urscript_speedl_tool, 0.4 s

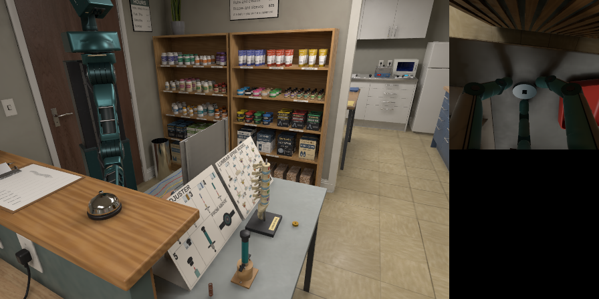R -368 765 767, 0 100 0, -62 0 78, 48, tips 0 -32 152, 28 16 152, -28 16 152. Base. Camera 780, -1 37 93, 100 3 0

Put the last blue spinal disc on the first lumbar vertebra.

speedl(in_tool([0.000, 0.001, 0.004, 0.00, 0.00, 0.00]), a=5)
rq_move(186)
set_thumb([0.000, 0.010, 0.000])
set_index([-0.011, -0.005, -0.001])
set_middle([0.009, -0.006, 0.000])
set_base([0.000, 0.000, 0.000])
